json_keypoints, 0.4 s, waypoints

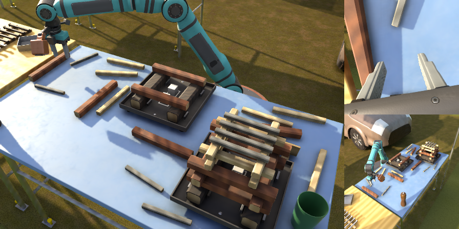R 510 -741 96, 0 1 -100, -14 99 1, 53. Base. Camera 1428 260 849, -67 -30 -68, -41 91 -1
{"arm": {"points": [509.6, -741.8, 216.1, 514.7, -776.9, 95.8, 504.3, -705.0, 96.3]}, "base": [0.0, 0.0, 0.000]}

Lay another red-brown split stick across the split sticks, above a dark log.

{"arm": {"points": [520.3, -828.2, 185.9, 517.6, -864.5, 66.0, 522.6, -792.1, 65.9]}}
